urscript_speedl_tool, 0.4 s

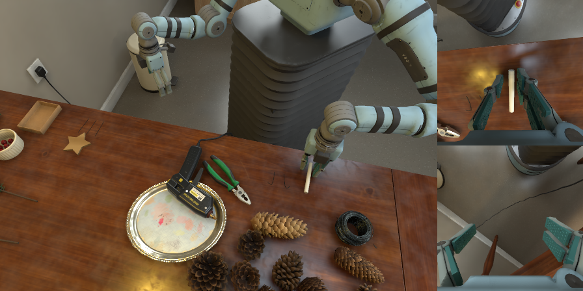R -223 715 733, 0 100 0, 52 0 -86, 120. L 272 705 376, 0 100 0, 95 0 -32, 27. Camera 723, 0 84 54, 100 0 0

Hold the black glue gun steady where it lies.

speedl(in_tool([0.000, 0.000, 0.000, 0.00, 0.00, 0.00]), a=5) # right
rq_move(0) # right
speedl(in_tool([0.000, 0.000, 0.000, 0.00, 0.00, 0.00]), a=5) # left
rq_move(255) # left
